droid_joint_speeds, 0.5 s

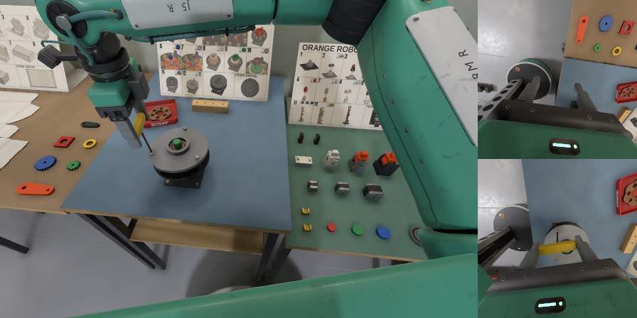R joints 114 -2 -96 86 -66 86 -1, 485 152 190, 1 0 -100, 100 -5 1, 71. L joints 108 79 -77 123 111 -113 -56, 401 398 236, 0 0 -100, 96 -27 0, 70. Torso joints 500. Base. Camera 131 -8 486, 63 -9 -77, -14 -99 0

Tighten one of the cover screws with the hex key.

[-0.18, 0.00, 0.20, 0.01, -0.20, 0.19, -2.16, 0.44, 0.00, 0.00, 0.00, 0.00, 0.00, 0.00, 0.00, 0.36, -0.001, 0.000, 0.000, 0.000]
